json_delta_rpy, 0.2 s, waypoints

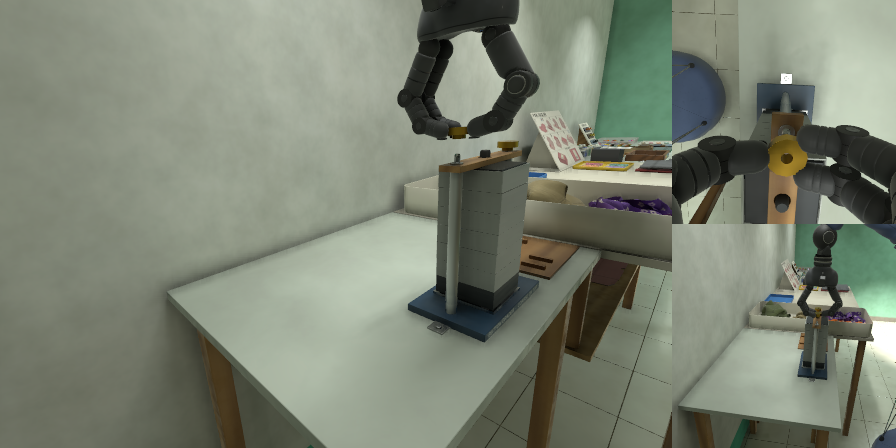R 659 -156 258, 0 1 -100, 88 -48 -1, 17, tips 0 -21 158, 15 18 160, -15 18 160. Camera 658 304 286, 34 -90 -29, -94 -33 -6

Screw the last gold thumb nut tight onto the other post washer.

{"arm": {"position": {"x": 0.8, "y": 3.0, "z": -8.5}, "rotation": {"roll": 0.0, "pitch": 0.0, "yaw": -0.1}, "grip": 0.02, "thumb": {"thumb_x": 0.0, "thumb_y": 6.8, "thumb_z": -3.1}, "index": {"index_x": 0.0, "index_y": -5.6, "index_z": -2.2}, "middle": {"middle_x": 0.0, "middle_y": -5.6, "middle_z": -3.1}}}
